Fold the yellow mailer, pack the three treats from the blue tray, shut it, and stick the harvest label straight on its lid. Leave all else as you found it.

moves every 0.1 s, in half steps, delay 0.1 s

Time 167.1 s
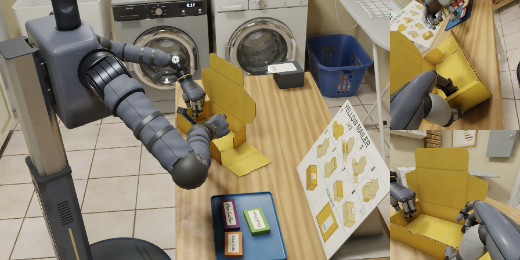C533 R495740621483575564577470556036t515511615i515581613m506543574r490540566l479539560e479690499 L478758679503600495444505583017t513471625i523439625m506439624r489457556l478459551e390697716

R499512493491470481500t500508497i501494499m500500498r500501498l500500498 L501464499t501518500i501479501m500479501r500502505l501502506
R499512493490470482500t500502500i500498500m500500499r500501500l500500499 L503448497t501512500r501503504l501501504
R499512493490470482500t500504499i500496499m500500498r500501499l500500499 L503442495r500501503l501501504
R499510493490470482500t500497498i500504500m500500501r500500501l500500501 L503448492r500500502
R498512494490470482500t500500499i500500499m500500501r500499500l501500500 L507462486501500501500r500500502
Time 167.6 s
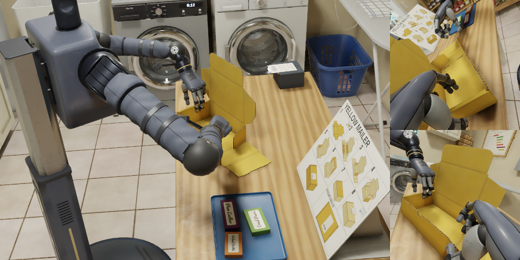C533 R494744618480583551551464578028t515517611i516576611m506543573r490541565l479539559e486681502 L479746678502600495444505583059t515490624i524416626m507416625r490461564l479461559e390693718

R499512496491470481500t500497498i500504499r500500501l500500501 L515476468r500500502
R498512494491468481500t500498499 L526492451503500503500
R499512493490468482500 L526522445r500499501
R499512493491470484500 L523550453503500500500
R498510494492474485500 L512570471503500500500
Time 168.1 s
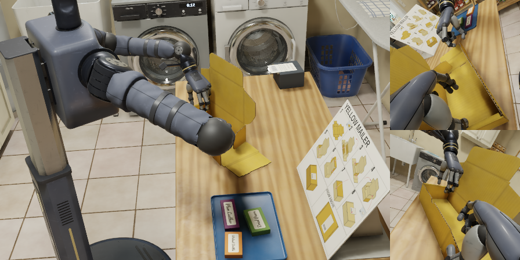C533 R494747616482591538520465592033t515514609i516580610m506543574r490540566l478539560e495671508 L484745668500600497444502583060t515491624i524416626m507416625r490460566l479461559e397693716

R496508496491478487500 L504574489
R497506497494484490500 L499568499
R499504499496488493500 L500556500
R499504499497492497500 L499542499
L499530499
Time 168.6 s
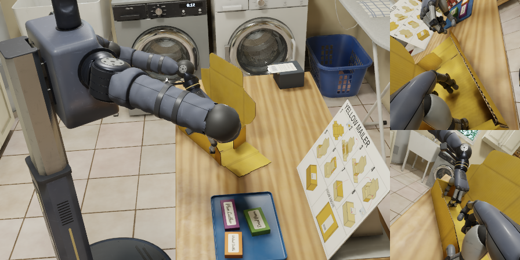C533 R494749615486594531501469595033t515513609i516580610m506543574r490541566l478539560e500665513 L485763665500600498444502583060t515491624i524416626m507416625r490460566l479461559e400700710

L500522500
L499522501
L499528501t499498500
L497530503
L496532504t499496501
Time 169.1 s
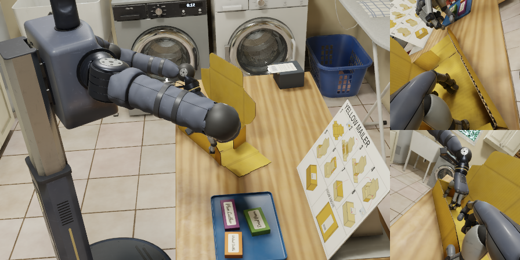C533 R493749614486594531500469595033t515513609i516580610m506543574r490541566l478539560e501665514 L486765665500600499444501583062t516494624i524417625m507417625r490460566l479461559e401701708

R504502502500500500500 Lt498495501m500498501
Lt498494501
Li499498500m499497501
R504502504 Lt498493500
hold
R512514508 Lt498492500m500497501
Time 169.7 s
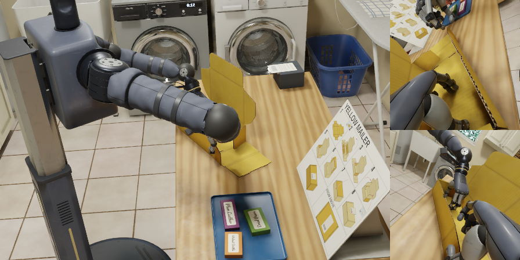C533 R493749615486594531500469595033t515513609i516580610m506543574r490541566l478539560e501665514 L486765665500600499444501583062t516493624i524416625m506417625r490460566l479461559e401701708

R522536513500502500500 Li500498500m500497501
R532538518 Lt498492500m500497501
R538520519 Lt497491500
R542506524 Lm500497501
R542502530 Lt497490500
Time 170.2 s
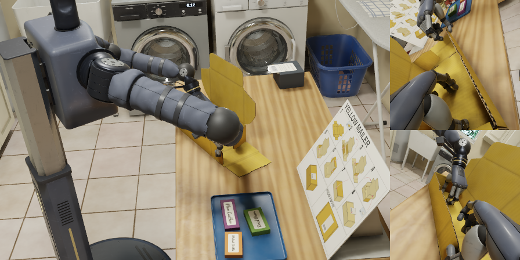C533 R499755618486594531501469595034t516513609i516580610m506543574r490541566l478539560e501670518 L486765665500600499444501583062t516493624i524416625m506416625r490460566l479461559e401701708

R539500538 Lm500497501
R533500546
R522502552500496500500 Lt497490500
R509502559500490500500e515504553 Lt497489500
R491502559499484501500t499501500e514504555 Lt496489500
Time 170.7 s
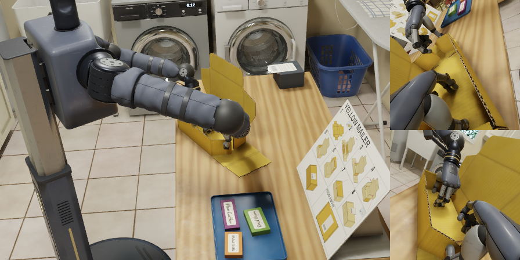C533 R506754629486594531499469595034t516513609i516580610m506543574r490541566l478539560e505670528 L486765665500600499444501583062t516492624i524415625m506416625r490460566l479461559e401701708

R475502554499478501500t499501500
R463502543500474500500t499501499 Lt496488500m500497502
R458502531500474500500
R458504521500476500500 Lt496488500
R461504510500478500500 Li500501500
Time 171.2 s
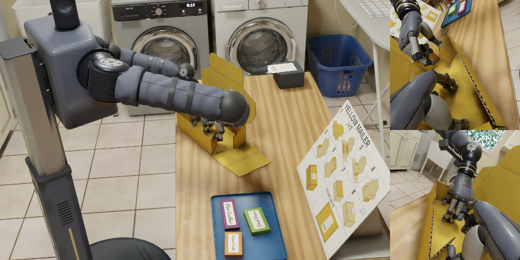C533 R498754640480594527481469593033t514514609i516580610m506543574r490541566l478539560e508671542 L486765665500600499444501583062t516492624i524415625m506416625r490460566l479461559e401701708

R467504505499482501500 Lt496487500
R473504500499486501500t501500501
R483504499500490500500 Lt495487500
R493504501 Lm499497501
R499504501500498503500 Lt495487499
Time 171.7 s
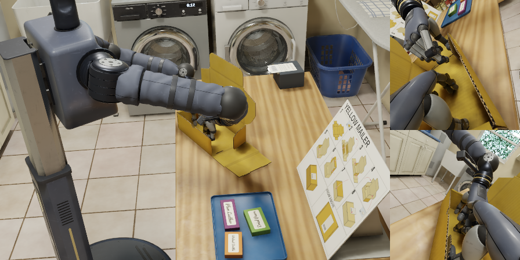C533 R489754640477594524466469589033t514514609i516580610m506543574r490541566l478539560e509671546 L486765665501600499444501583062t516492625i524416625m506416625r490460566l479461559e401701708

Lt497493500i500501500m500499501
R520504501t502500500 Lt499492500i500503500m500503500r500500499l500500499
R547502501 Lt500488499i500506500m500506499r500500497l500500497
R560502495 L497532503l501500497
R558502484t501499500 Lt500488500r500500497
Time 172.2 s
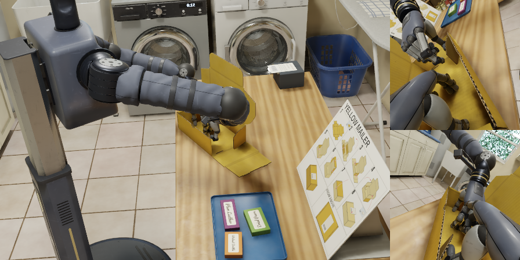C533 R494754640476594523465469589033t516514609i516580610m506543574r490541566l478539560e509671546 L486765665500600500444501583060t516493624i524418625m506419625r490460564l479461557e401701708

R549496470t500499500 Lt499489500i499502500m500500501r500500497l501499498
R539488457t499500500 Lt499491500i499501500m500498501l500500498
R532484464500500494500 Lt499493500m500497500r500500497l500499498
R526486487502502490500 Lt499494500i499500500m500497500r500499498
R528488507504504483500 Lt499494500r499499500l500499501
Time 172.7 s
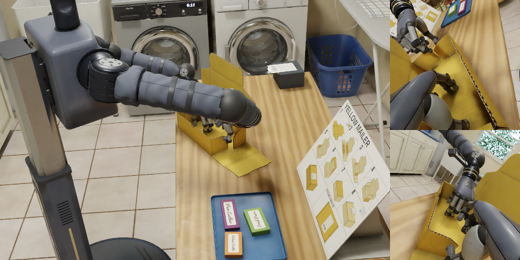C533 R504751631478595524465469588034t515513609i516580610m506543574r490541566l478539560e508669539 L486765665500600499444501583060t516493624i524418625m506420625r490460560l479460554e401701708

R533490513506504479500 Lt499495500i500499500m500498500r499499502l500500502
R539500514507506475500
R540514515507506475500 Lm500498501r500500502l500501502
R536526514506504476500 Lt499496501
R532530512506504479500 Lr500501502l500501502
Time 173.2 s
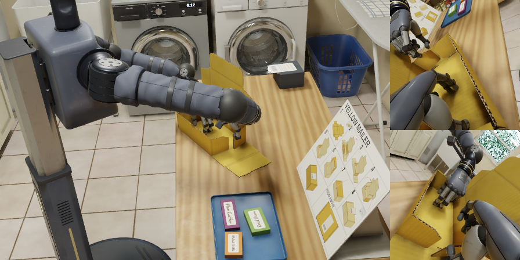C533 R513751634498595530463471588034t515513609i516580610m506543574r490541566l478539560e508667537 L486765665500600499444501583061t516493624i524418625m506418624r490459562l479460556e401702708

R516524512504504486500
R495512518
R482504524 Lr500500501
R479502527
R481502530
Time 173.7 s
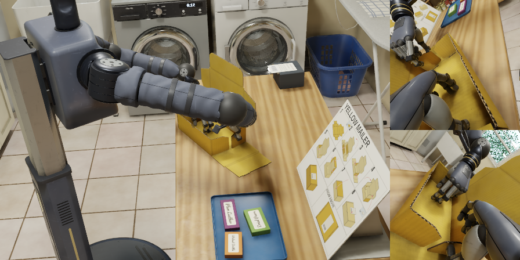C533 R514755638508594533462473588034t515513609i516580610m506543574r490541566l478539560e508671539 L486765665500600499444501583061t516494624i524418625m506419625r490460564l478461558e401701708

R482504534
R487504530 Lt499496500l501500501
R496502520500500500500
R506502500
R516502478
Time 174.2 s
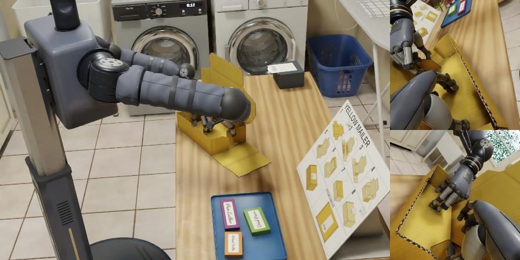C533 R510754645509594533462473588034t515513610i516580610m506543574r490541566l478539560e509671545 L486765665500600499444501583061t516494624i524418625m506419625r490460565l479461559e401701708

R525500465
R533494462
R528494462
R514500461
R503504452497498503500
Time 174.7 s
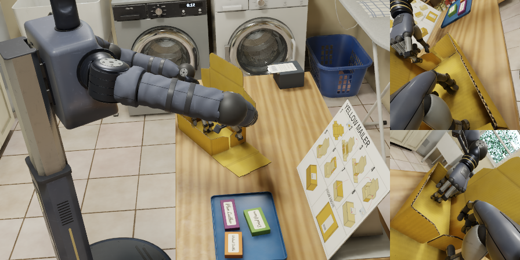C533 R515753635509594533462473588034t515513610i516580610m506543574r490541566l478539560e508670537 L486765665500600499444501583061t516494624i524418625m506419625r490460565l479461559e401702708

R502504439
R511510428496498504500
R520522420492496509500
R534534424489492512500
R547540435487492512500
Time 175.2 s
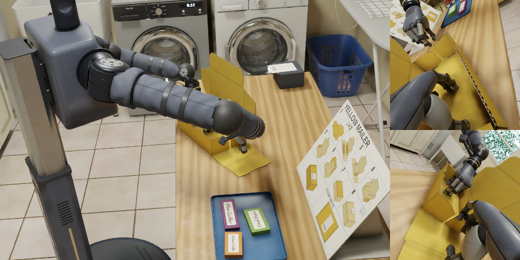C533 R517756616503596529461475588034t515513610i516580610m506543574r490541566l478539560e505668525 L486765665501600499444501583061t516494624i524418625m506419625r490460565l479461559e401702708

R549540446487492512500
R542536457487492512500
R536528468490494509500
R527522476493496507500
R518516487496498504500
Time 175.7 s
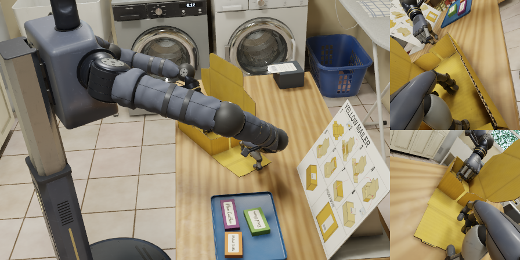C533 R527764603493598519457480588034t515513610i516580610m506543574r490541566l478539560e505672529 L486765665500600499444501583061t516494624i524418625m506419625r490460565l479461559e401702708

R510508496
R504504502497500500500
hold
hold
R503508503
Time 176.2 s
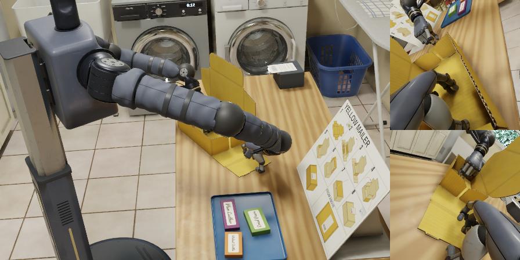C533 R528766601492598517456481588034t515513610i516580610m506543574r490541566l478539560e505673530 L486765665500600499444501583061t516494624i524418625m506419625r490460565l479461559e401702708

R501516504
R500520506
R501520507
R501514507
R498512510
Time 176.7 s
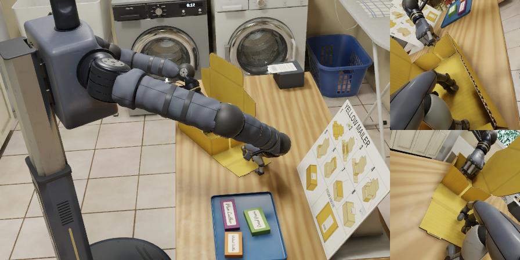C533 R528768601492598517457481588033t515514609i516580610m506543574r490541566l478539560e505675532 L486765665501600499444501583061t516494624i524418625m506419625r490460565l479461559e401702708

R495512515t500499501
R493512517
R493512514
hold
Rt500500502
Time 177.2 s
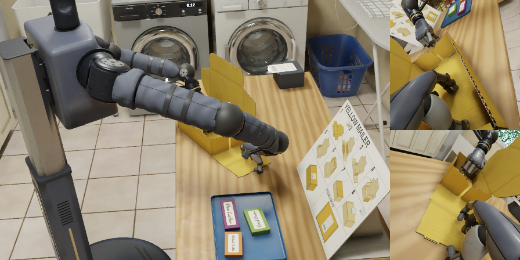C533 R527768603493598516457482588034t515513609i516580610m506543574r490541566l478539560e505675532 L486765665501600499444501583061t516494624i524418625m506419625r490460565l479461559e401702708

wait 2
R498512507505498506500
R497510505512498508500
R497502505521500511500
R498494504527500516500
R498484504530498516500t501502501
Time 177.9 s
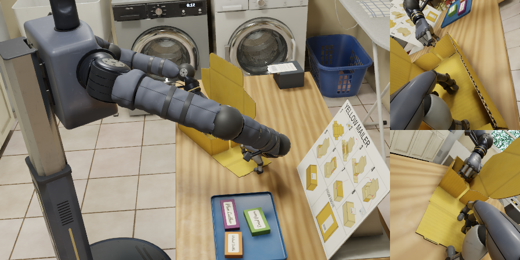C533 R527767603489597524457474587035t515512610i516580610m506543574r490541566l478539560e504677531 L486765665501600499444501583061t516494624i524418625m506419625r490460565l479461559e401702708

R498472507529500515500
R495464512521500511500t502504499
R490462519
R485460529t502506498
R481462536t502507497
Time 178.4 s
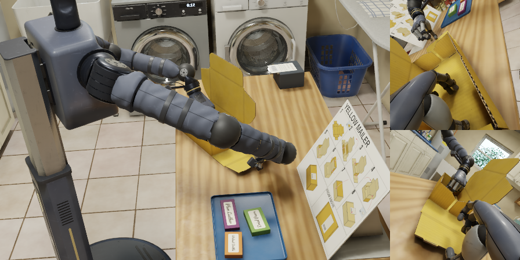C533 R527760604481589541461455580037t514510611i516580610m506543574r490541566l478539560e502679528 L486765665500600499444501583061t516494624i524418625m506419625r490460565l479461559e401702708

R479470537
R479480537t502506498
R490500519496498501500t502503500 L494530505
R506518495489498496500t502501501
R516536475481500493500t502500502
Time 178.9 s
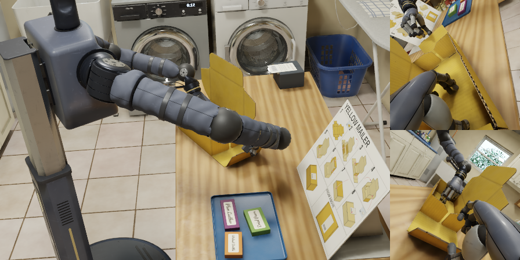C533 R523751610481590540460456580030t515517607i516580610m506543574r490541566l478539560e503674525 L486765665501600499444501583061t516494624i524418625m506419625r490460565l479461559e401702708

R520552469476500491500t502500502 L494530502
R520562474475500490500t501500502
R515568484475500487500t499498501
R503554503481500490500t498498500e508502530
R490528522t498498500
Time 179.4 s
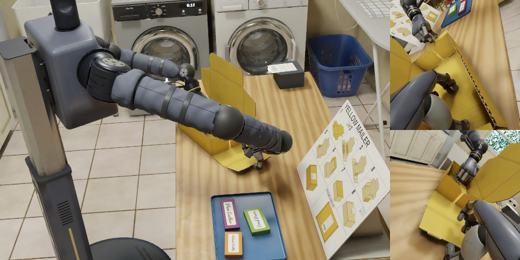C533 R528764602490597521457477587032t517515610i516580610m506543574r490541566l478539560e504675529 L486765665500600499444501583061t516494624i524418625m506418625r490460565l479461559e401702708

R487504533
R485494532
R488482526
R490472522
R489462523
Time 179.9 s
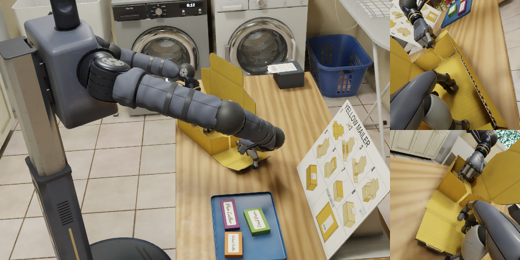C533 R524766608491598517457481588034t515513610i516580610m506543574r490541566l478539560e506673533 L486765665500600499444501583061t516494624i524418625m506419625r490460565l479461559e401701708

R487458528
R485454535t500501499
R482450540
R476448545
R474450552
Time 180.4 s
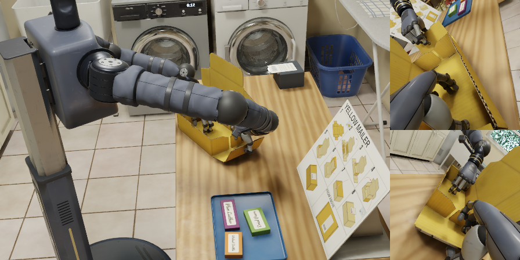C533 R519753615491598517457481588034t515513609i516580610m506543574r490541566l478539560e508665532 L486765665500600499444501583061t516494624i524418625m506419625r490460565l479461559e401701708

R471458558
R471466558
R474476549
R481488538t501501500
R488496526
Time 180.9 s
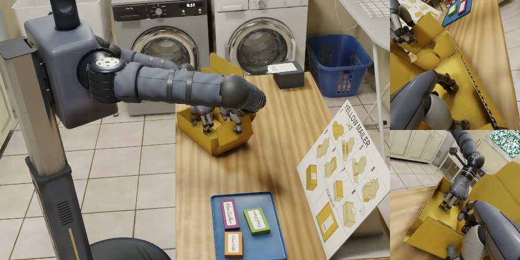C533 R512742628491598517457481588034t515513609i516580610m506543574r490541566l478539560e510657538 L486765665501600499444501583061t516494624i524418625m506419625r490460565l479461559e401701708

R496502514r500499500
R509510495
R524516470r500499499
R534520454
R536520450t500500501
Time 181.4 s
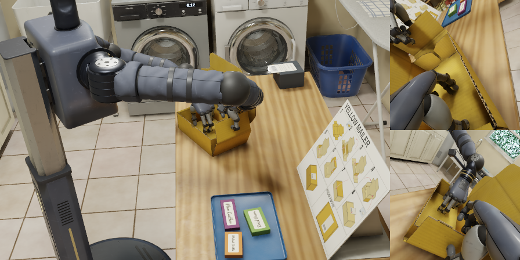C533 R511741629492598517456481588033t516514609i516580610m506543574r490540566l478539560e510656538 L486765665501600499444501583061t516494624i524418625m506418625r490460565l479461559e401701708

R539526441
R548542428
R547534429
R537510446
R524482470
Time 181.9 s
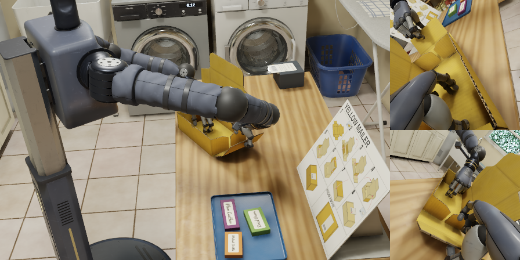C533 R521748614491598517457481588033t516514610i516580610m506543574r490540566l478539560e507662528 L486765665501600499444501583061t516494624i524418625m506418625r490460565l479461559e401701708

R513462491
R504466502
R503486503
hold
hold
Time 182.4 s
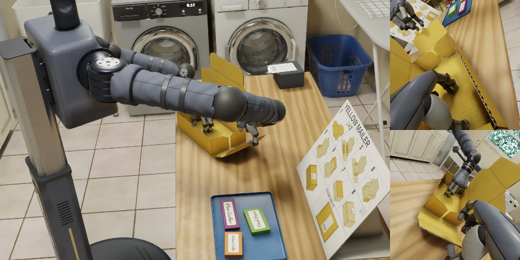C533 R524742608491598517457481588033t516514610i516580610m506543574r490540566l478539560e506658524 L486765665501600499444501583061t516494624i524418625m506419625r490460565l479461559e401701708

hold
hold
hold
R507504505
hold
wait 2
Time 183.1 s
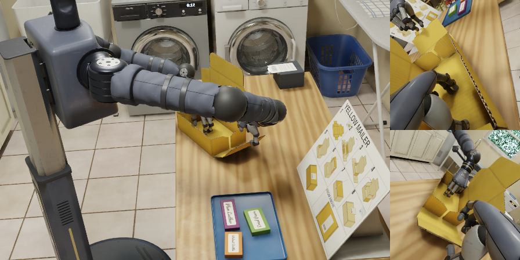C533 R525742608491598517457481588033t516514610i516580610m506543574r490540566l478539560e506658525 L486765665501600499444501583061t516494624i524418625m506419625r490460565l479461559e401701708

Rt500499501i500501503m500500502
Rt501495508i501507510m500501514
Rt501487513i503517514m499514535
Rt499480511i505521510m499545546
Rt498482505i505513504m501554534
Rt501488501i505504500m502547514
Rt500495500i504502500m501525502
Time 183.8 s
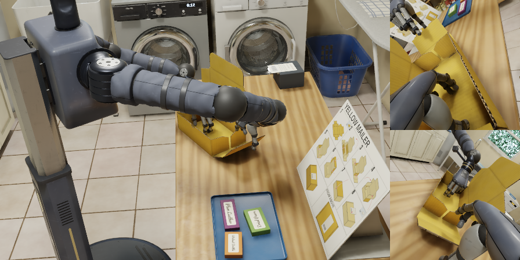C533 R525742608491598517457481588084t515494623i520604625m505582624r490540566l478539560e506658525 L486765665500600499444501583061t516494624i524418625m506419625r490460565l479461559e401701708

Rt500497500
hold
R504504502t500505501i500491501m500494500
R506504498501500501500t500514501i500485501m500488499
R507504493504500502500t500516501i500486500
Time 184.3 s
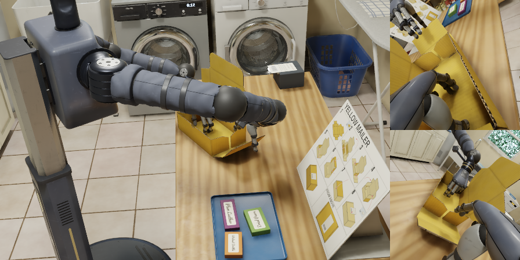C533 R525742608491598517457481588096t515489623i524603625m506605626r490540566l478539560e506658525 L486765665501600499444501583061t516494624i524418625m506419625r490460565l479461559e401701708

R509502492505498503500t500513500i500489500m500488500
R511502488507498505500t500512500i500488500m500487500
R512504487507500505500t500514500i500487500m500488500
R512504484508500503500t500513500i500488500m500488500
R512504484510498505500t500509500i500495500m500488500
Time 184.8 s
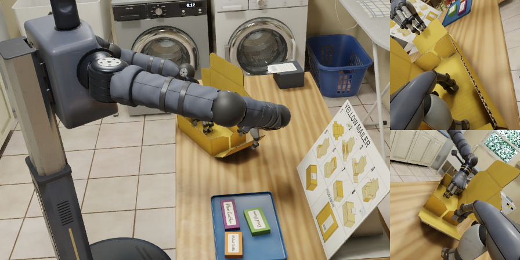C533 R526742605489597522457475587055t515512624i524580625m506584625r490540566l478539560e505661522 L486765665500600499444501583061t516494624i524418625m506419625r490460565l479461559e401701708

R512504484510498505500t500502500i500496500m500495500
R512504484508498506500t500502500m500496500
R512504484508500506500t500503500i500496500
R512504484508500506500t499500500i500499500m500499500
R511504482510498505500t500501500i500501500m500499500
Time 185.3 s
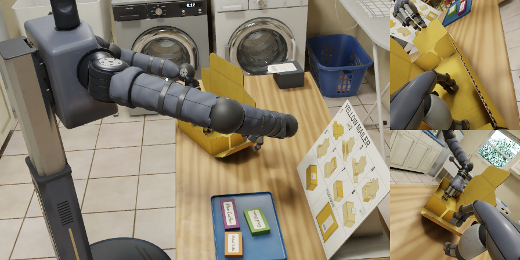C533 R528742600484594530456466583039t515520624i524572625m506574625r490540566l478539560e504664520 L486765665501600499444501583061t516494624i524418625m506419625r490460565l479461559e401701708

R512504484510498505500
R511506485508498506500i500501500
R512508487508498506500
R512512487510500505500
R511516488510500505500
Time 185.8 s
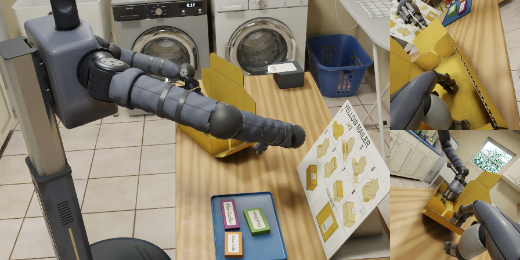C533 R530742596480590538457457580037t515521624i524573625m506573625r490540566l478539560e503668520 L486765665501600499444501583061t516494624i524418625m506419625r490460565l479461559e401701708

R508522491507498505500
R506524495505498503500
R506524500503500503500
R504522502503500503500
R503516503
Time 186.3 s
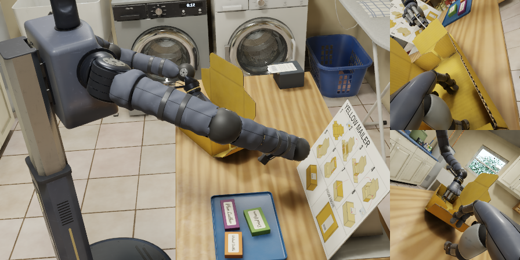C533 R532747592476586544459450576036t515521624i524573625m506573625r490540566l478539560e502674523 L486765665500600499444501583061t516494624i524418625m506419625r490460565l479461559e401701708

hold
hold
R498504515
R491502526
R487496533e504488502
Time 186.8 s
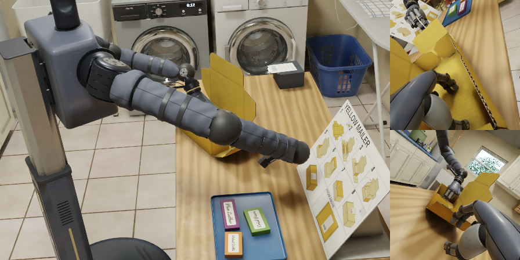C533 R531749593476586545459449575036t515521624i524573625m506573625r490540566l478539560e502675524 L486765665501600499444501583061t516494624i524418625m506419625r490460565l479461559e401701708

R485488535
R481478538
R477476547
R468492563503500503500
R458510580507500505500
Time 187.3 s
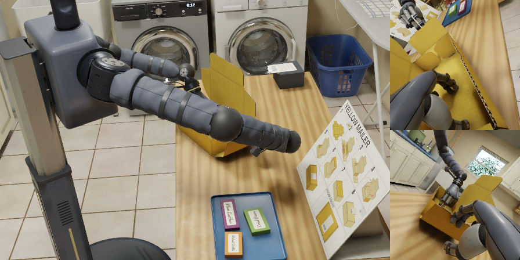C533 R525744603476586545459449575036t515521624i524573625m506572625r490540566l478539560e503671523 L486765665501600499444501583061t516494624i524418625m506419625r490460565l479461559e401701708

R457510581507500505500m500501501
R463502573507500505500
R469498562505500503500
R473504554505500503500
R477510547
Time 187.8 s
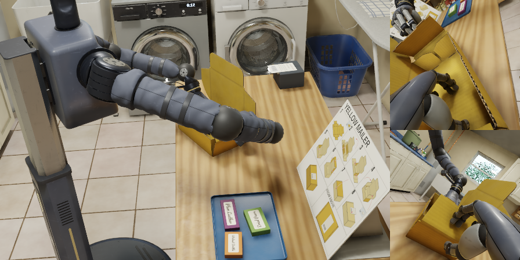C533 R514744622472582550460443572036t515521624i524572625m506573626r490540566l478539560e504675529 L486765665501600499444501583061t516494624i524418625m506419625r490460565l479461559e401701708

R481514538503500503500
R484516527
R486518518
R491520511490502495500m500501500
R495524510481500490500e511476509
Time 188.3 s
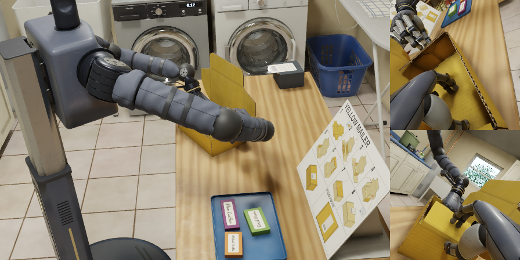C533 R509746630471580553462440570036t515521624i524572625m506571625r490540566l478539560e504679534 L486765665501600499444501583061t516494624i524418625m506419625r490460565l479461559e401701708

R499526508478500487500m501501500e516470518
R499524508479500489500m501501501e513474518
R502516506486500493500e506484510
Re502496506
R504506502497500500500
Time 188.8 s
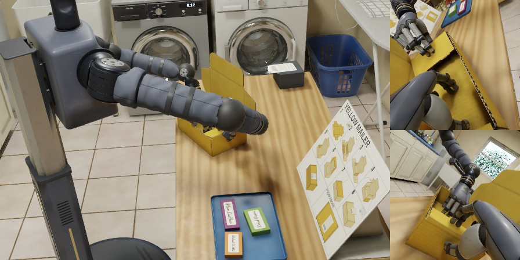C533 R507751631479589540457455578037t515521624i524573625m507574625r490540566l478539560e507674537 L486765665500600499444501583061t516494624i524418625m506419625r490460565l479461559e401702708

hold
Rm499498500
R503506503499500499500t500504500m499499500
R501510504492502491500t500503500i500498500m500498500
R501514504484504482500t500507499i499496500m500496499r500501499l501500498
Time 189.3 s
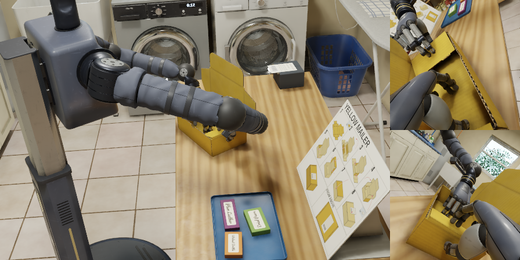C533 R507751631480590538457457579037t515521624i524573625m506574626r490540566l478539560e507673537 L486765665501600499444501583061t516494624i524418625m506419625r490460565l479461559e401701708

R501516504483504478500r500500497
R501518504484504476500t500507499i500496499m500496499l501500497
R503516503489504478500i500496499r500500497
R501514501490504480500m500498500l500500498
R501516501493504483500t501506499i500497500m500498500r500501498l500500498
